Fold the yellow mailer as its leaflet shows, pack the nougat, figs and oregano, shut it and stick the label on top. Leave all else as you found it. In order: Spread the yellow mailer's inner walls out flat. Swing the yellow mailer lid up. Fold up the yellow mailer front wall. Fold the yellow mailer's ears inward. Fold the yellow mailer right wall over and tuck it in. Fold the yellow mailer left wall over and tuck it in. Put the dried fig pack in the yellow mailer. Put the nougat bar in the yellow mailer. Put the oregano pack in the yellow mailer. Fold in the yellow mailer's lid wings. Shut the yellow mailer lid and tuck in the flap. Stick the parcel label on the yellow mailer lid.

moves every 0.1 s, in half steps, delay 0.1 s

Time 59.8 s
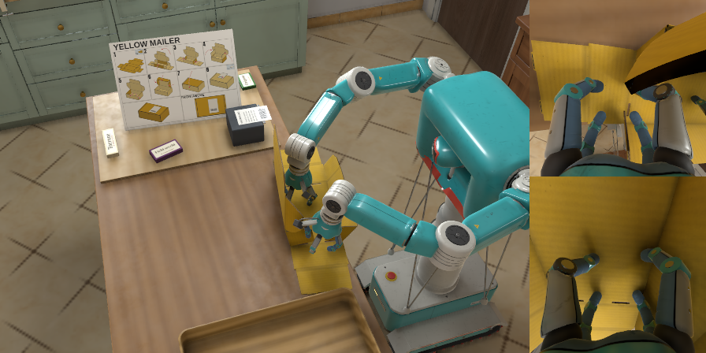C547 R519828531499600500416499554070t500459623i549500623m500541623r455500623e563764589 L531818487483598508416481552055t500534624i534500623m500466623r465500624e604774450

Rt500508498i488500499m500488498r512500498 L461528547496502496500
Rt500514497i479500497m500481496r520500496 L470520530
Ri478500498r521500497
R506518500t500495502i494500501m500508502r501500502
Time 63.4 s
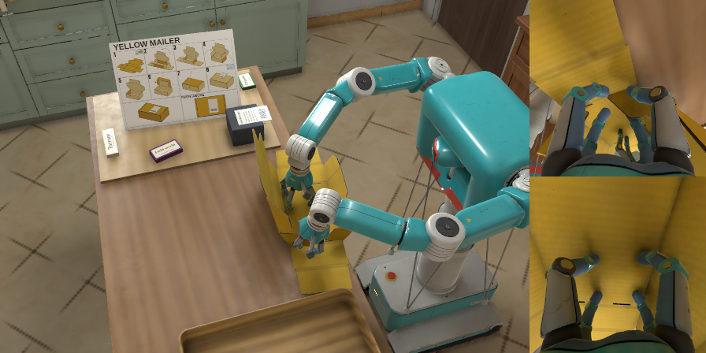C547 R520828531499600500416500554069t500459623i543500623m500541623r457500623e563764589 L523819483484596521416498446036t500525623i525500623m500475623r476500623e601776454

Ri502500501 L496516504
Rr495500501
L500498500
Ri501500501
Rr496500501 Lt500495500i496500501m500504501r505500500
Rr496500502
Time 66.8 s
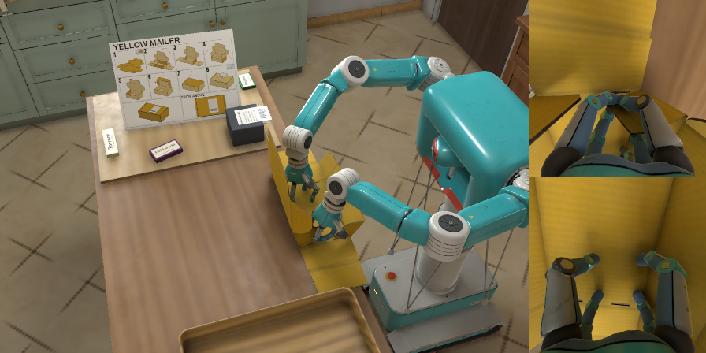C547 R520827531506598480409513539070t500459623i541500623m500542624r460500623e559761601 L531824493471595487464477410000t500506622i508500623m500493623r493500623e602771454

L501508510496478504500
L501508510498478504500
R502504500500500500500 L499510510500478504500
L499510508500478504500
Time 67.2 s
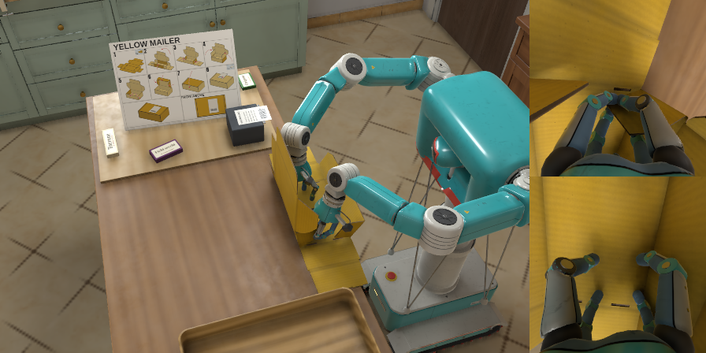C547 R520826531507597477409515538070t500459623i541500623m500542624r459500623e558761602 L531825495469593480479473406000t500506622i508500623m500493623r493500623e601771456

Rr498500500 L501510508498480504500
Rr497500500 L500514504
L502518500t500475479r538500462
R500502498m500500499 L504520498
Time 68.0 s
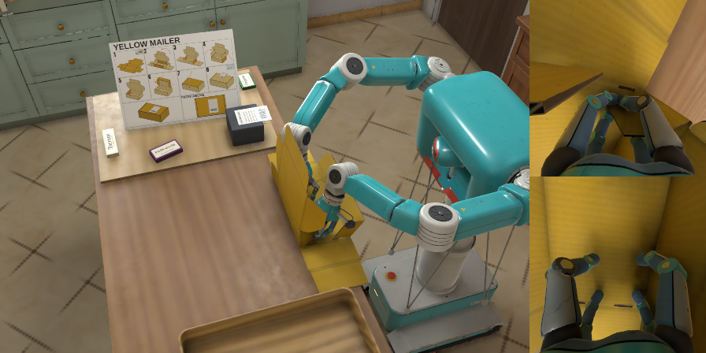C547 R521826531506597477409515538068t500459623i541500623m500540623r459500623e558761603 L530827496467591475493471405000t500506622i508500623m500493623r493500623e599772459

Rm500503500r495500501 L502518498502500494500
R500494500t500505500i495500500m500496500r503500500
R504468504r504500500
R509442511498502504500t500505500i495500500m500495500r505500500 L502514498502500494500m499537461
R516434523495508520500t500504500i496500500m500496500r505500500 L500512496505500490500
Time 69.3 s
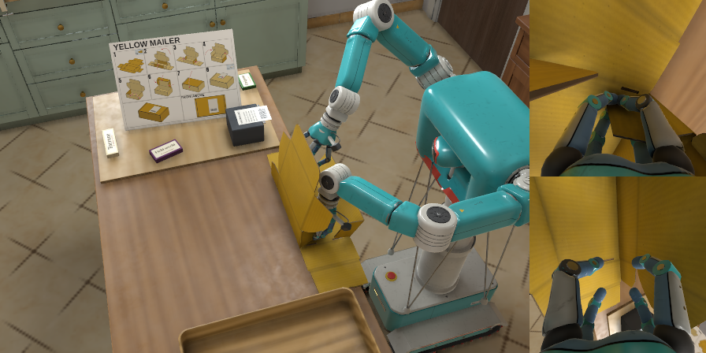C547 R525797545444579475425464555056t500466623i535500624m500534623r466500623e579721619 L530828496480597485490482402000t500506622i507500623m500493623r493500623e598774461

R468460506511510541500e509494479 L502516498509502483500
R462470497505506522500 L502516498505500488500
R451482489504502504500
R445488488504500494500 Lm499538460
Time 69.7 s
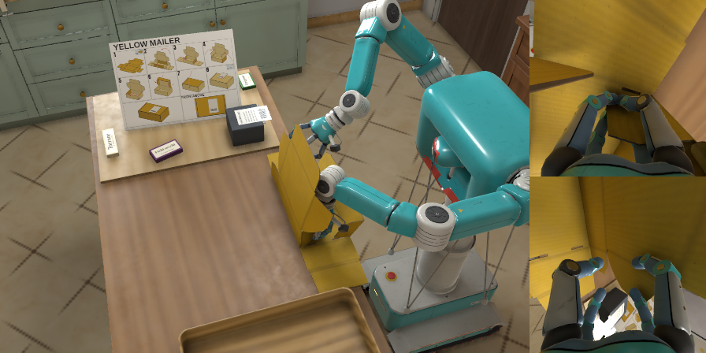C547 R517790546426565483438445556055t500466623i535500624m500534623r465500623e579722615 L530828496485598489489488401000t500506621i507500623m500493623r493500623e598775461

R445490486503500490500
R445494486503500486500i500500499
R451500487503500488500 L504516500
R472502494502500494500
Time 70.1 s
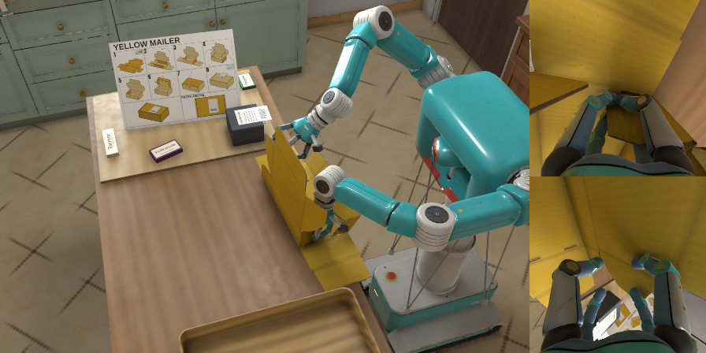C547 R505788543432572485434449555056t500466623i533500623m500534623r465500623e573729612 L530828496485598489489488401000t500506621i507500623m500493623r493500623e598775461

Ri502500500
R500496500i503500501
hold
R509500509i503500501
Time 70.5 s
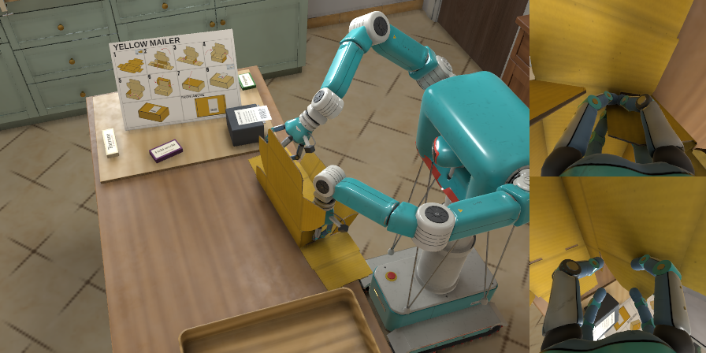C547 R503789542433573485433449554056t500466623i533500622m500534623r465500623e573730612 L530828496485598489489488401000t500506621i507500623m500493623r493500623e598775461

R531506544i503500501
R545510571500498498500e523468569
R531512574499488490500i501500500e511486581
R504516564501478480500i499500500e492514587 L504514500
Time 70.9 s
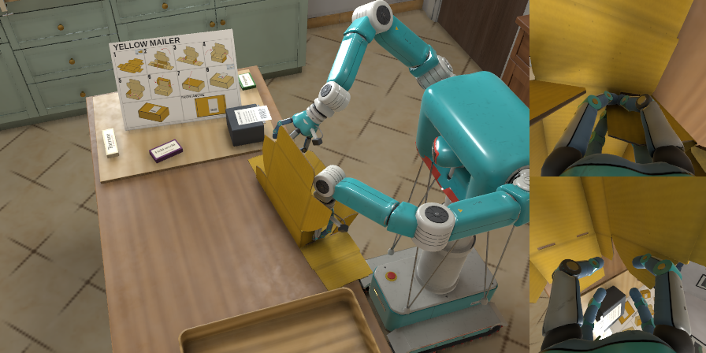C547 R510791555435574482430451552056t500466623i536500623m500534623r465500623e576725625 L530828496485598489489488401000t500506621i507500623m500493623r493500623e598775461

R478522556500466472500 Lt499475480i463499461m499538459r538499463
R461522547496458470500 L504512500
R455520545492456472500
R453520543490454475500
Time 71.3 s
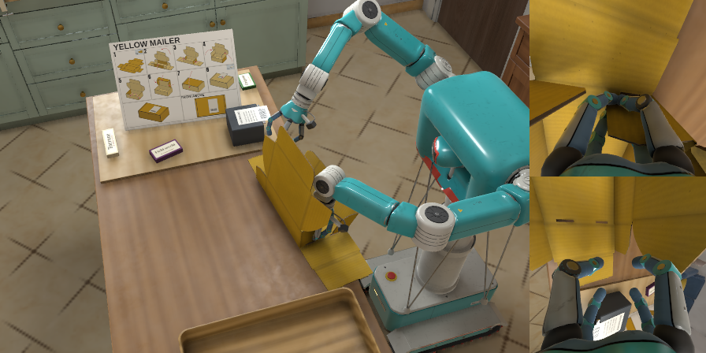C547 R503796566460585465409469529056t500466623i535500623m500534623r465500623e568738642 L530828496486598489489488401000t500506622i507500623m500493623r493500623e598775461

R453522541488454477500 L504510500
R448528528487460483500
R436542498491478493500
R428554473
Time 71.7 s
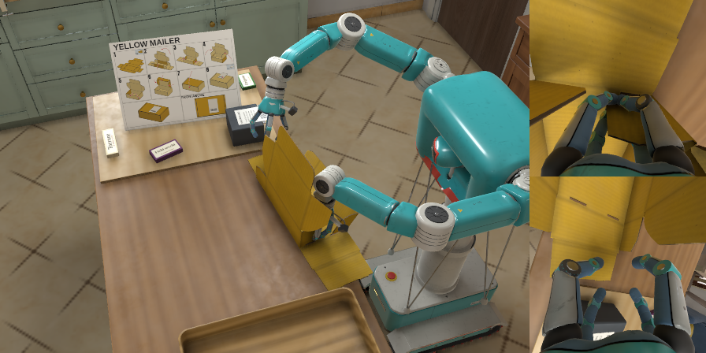C547 R491803570483585450402483506056t500466623i535500623m500534623r465500623e559756640 L530828496486598489489487401000t500506622i507500623m500493623r493500623e598775461

R430558467
R440560474
R461564485500502504500
R479560491
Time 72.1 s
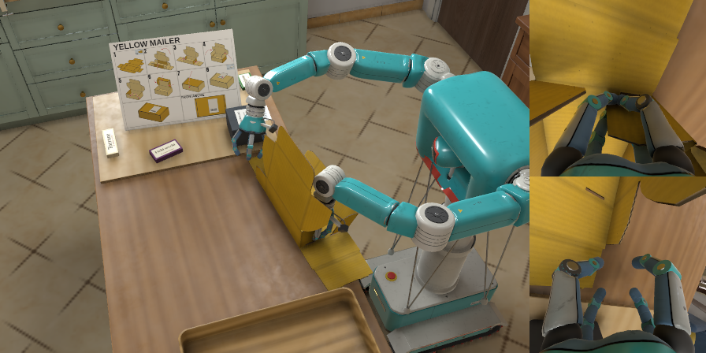C547 R479817564482585450402483506056t500466623i535500623m500534623r465500623e554770623 L530828496486598489489488401000t500506622i507500623m500493623r493500623e598775461

R490546497 Lt499476481i463499461m499538458r538499463
R498530498500500498500
R500512500
R504502504
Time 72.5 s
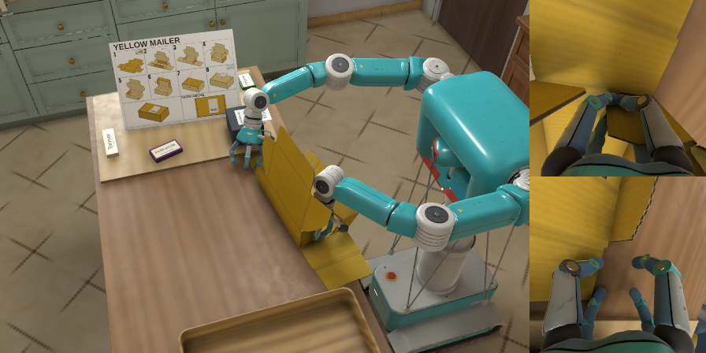C547 R478825564483585450402483506056t500466623i535500623m500534623r466500623e553775620 L530828496486598489489488401000t500506622i507500623m500493623r493500623e598775461

R517498509 L504510500502502494500
R527498514502504500500 L504510500502506494500
R533498518500508500500r499500501e510460561 L506510502500508494500e498510502
R537498518500510500500e514458559 L508510501500510494500e502504498
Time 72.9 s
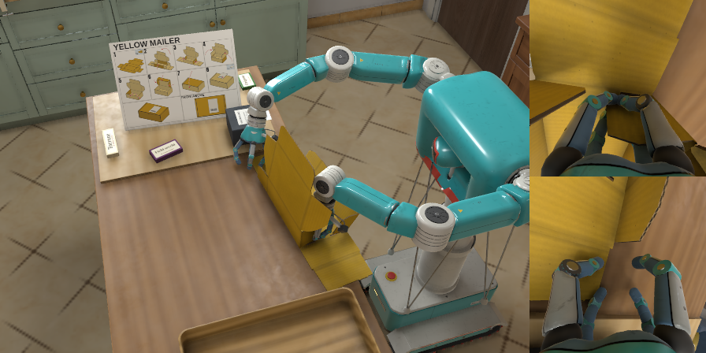C547 R482825566482585451402483508056t500466623i535500623m500534623r467500623e554772628 L530828496486598489487487402000t500506622i507500623m500493623r493500623e598775461

R539498519500512500500 L510510503502514494500
R539498519500512500500r498500501 L508510505502514494500
R537500520500512500500 L508510503502514494500
R531500518500510498500r497500501 L508510503502512496500t499476481i463499461m499538458r537499464
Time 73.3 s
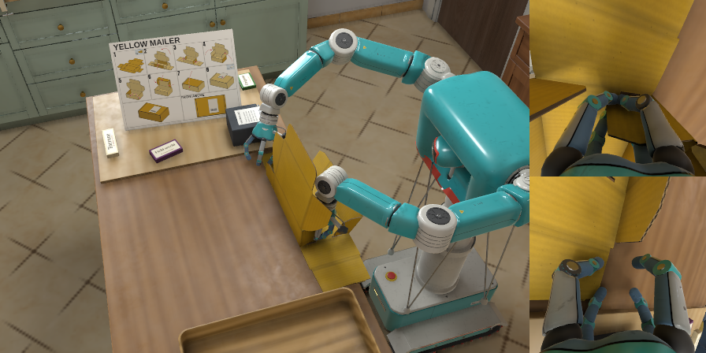C547 R491825571476585453403482518056t500466623i535500623m500534623r468500623e558761642 L531828496485598490477487403000t500506622i507500623m500493623r493500623e599774460

R519500509500506498500 Lt499476481i463499461m499538458r537499464
R506494504r495500500 Lt499476481i463499461m499538458r537499464
R498476500 Lt499476481i463499461m499538457r537499463
R496458498r495500500 Lt499476481i463499461m499538457r537499463
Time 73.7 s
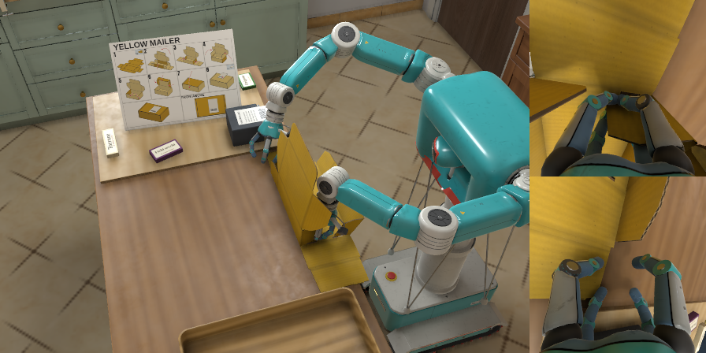C547 R493823572476585454403483520056t500466623i535500623m500534623r465500623e559759644 L532828496484598491475487404000t500506622i507500623m500493623r493500623e599774459

R496450498r499500500 Lt499476481i463499460m499538457r537499463
R496458498r502500500 Lt499476481i462499460m499538457r537499463
R498476498 Lt499476481i462499460m499538457r537499463
Lt499476481i462499460m499538457r537499463
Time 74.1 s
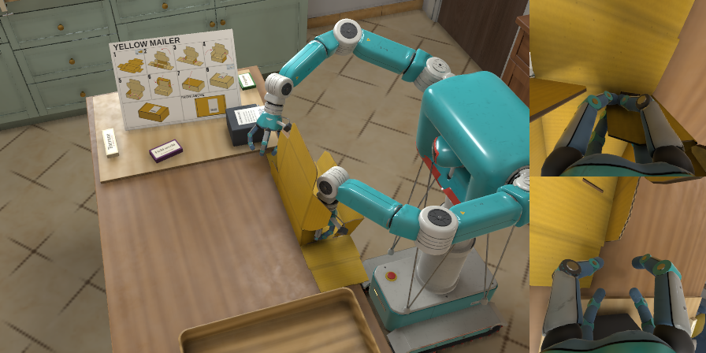C547 R492815572476585454403483520056t500466623i535500623m500534623r465500623e560756644 L532828496484598491475487404000t500506622i507500623m500493623r493500623e599774459

R500496500 Lt499476481i462499460m499538457r537499463
Lt499476481i462499460m499538457r537499463
R510492505498510496500 L504508504501502492500t499483489i472499477m499529475r528499479
R544474523497538484500e530448526 L502506504505502488500t500496498i492500496m500508496r507500496
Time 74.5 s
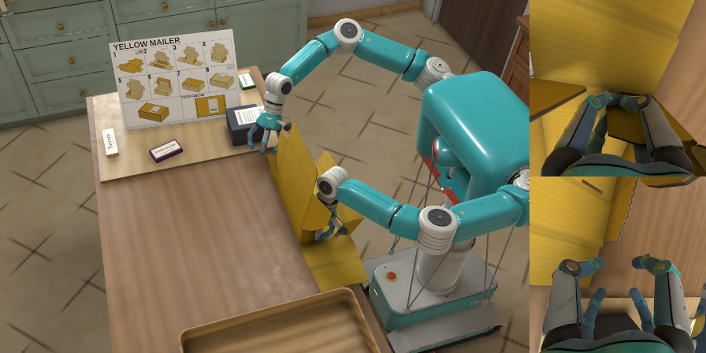C547 R492815572475585454404484521056t500466623i535500623m500534623r465500623e560756643 L532828496484598491475487404000t500506622i507500623m500493623r493500623e599774459

R573456537496564474500 L500502504507500486500t500501500i501500500m500499500r499500500
R583454541492574470500 L498500504507498486500t500502500i502500500m500498500r498500500
R581466537486580469500 L496498504509500485500t500503500i503500500m500497500r497500500
R578478529480584467500e552444529 L494494504509500487500t500505500i506500500m500494500r494500500
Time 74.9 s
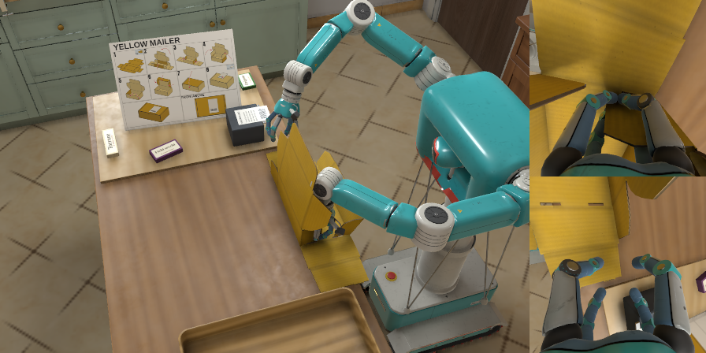C547 R509806581471588463428506570056t500466623i535500623m500534623r466500623e572740653 L531828496495600496475495403006t500510622i510500623m500490623r490500623e597775463

R575488519474588466500e549450521 L496492502507498489500t500516500i516500499m500484499r484500500
R573492517472588466500 Lt500526500i524500499m500476499r476500500
R573492519472588466500 L500496502502500498500t500529500i526500500m500473500r473500500
R573492517472586468500e542480531 Lt500521500i522500500m500477500r477500500
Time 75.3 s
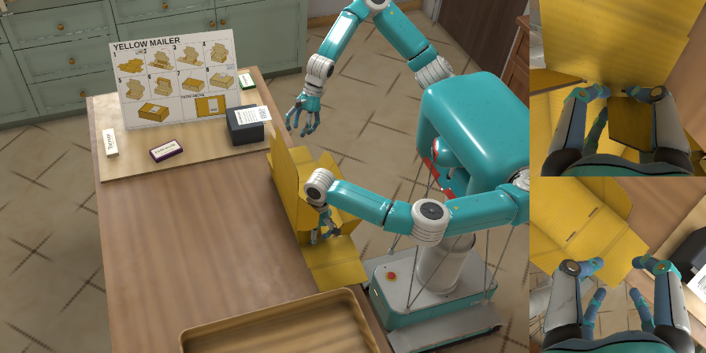C547 R525804586469588464491535593056t500466623i535500623m500534623r466500623e584730658 L530827497500600500476500403051t500534623i531500623m500470623r469500623e596776466

R569498513474580470500e529504542 Lt500510500i514500500m500486500
R553516509478560477500e510516531 Lr493500500
R536534500487538487500e495516512
R523550488495518492500e476520496
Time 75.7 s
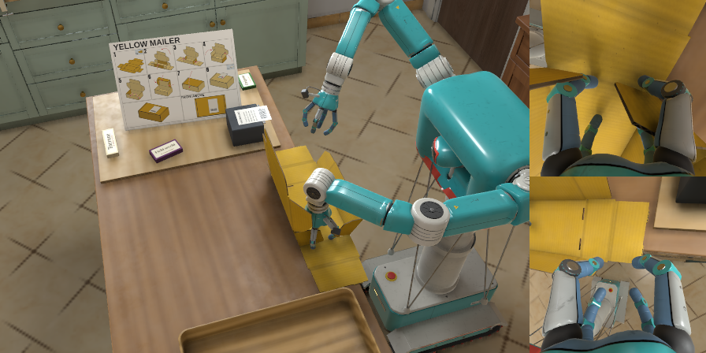C547 R537808588468588465538546580056t500466623i535500623m500534623r466500623e587731665 L530827497500600500476500403075t500544623i544500623m500456623r456500623e596776466

R515554485e467526490
R507534491
R504508498498500500500 L502496502
hold
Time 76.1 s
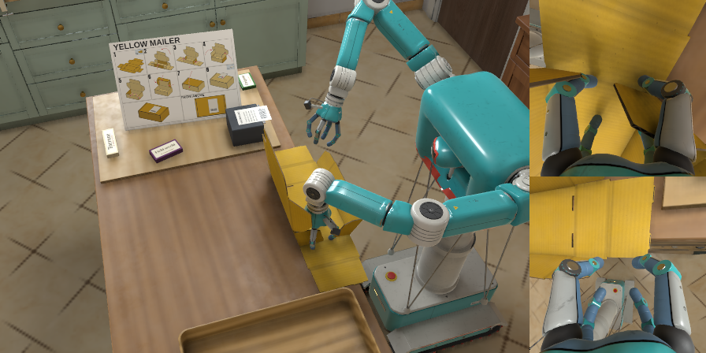C547 R539816585468588464541547579056t500466623i535500623m500534623r466500623e582735664 L530827497500600500476500403075t500544623i544500623m500456623r456500623e596776466

hold
hold
hold
hold
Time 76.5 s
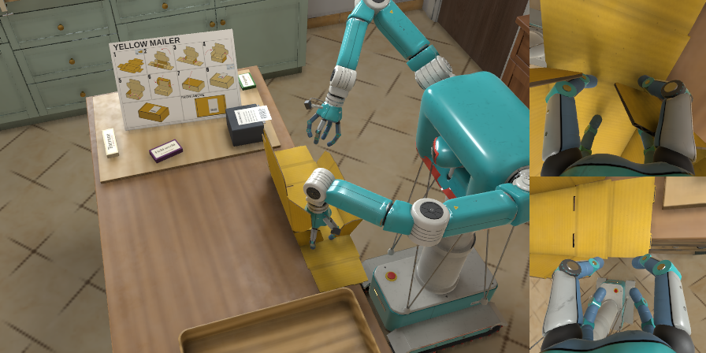C547 R539816585468588464541547578056t500466623i535500623m500534623r466500623e583735664 L530827497500600500476500403075t500544623i544500623m500456623r456500623e596776466

hold
L502504500t500501501
L502510500
L502516500
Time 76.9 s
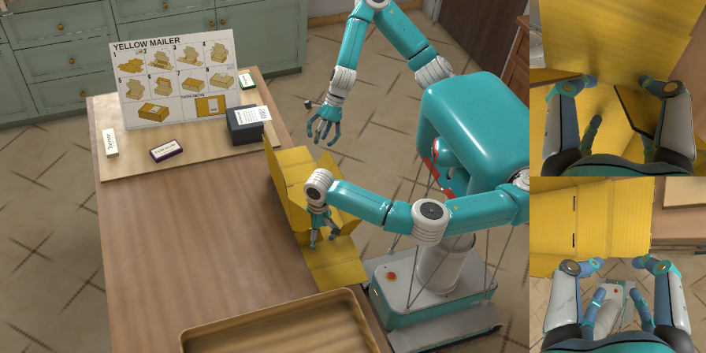C547 R539816585468588464541547578056t500466623i535500623m500534623r466500623e583735664 L530828497500600500476500403076t500545623i544500623m500456623r456500623e596776466

L502518502
L502520500
Lt500499500m500499501
Li500500501
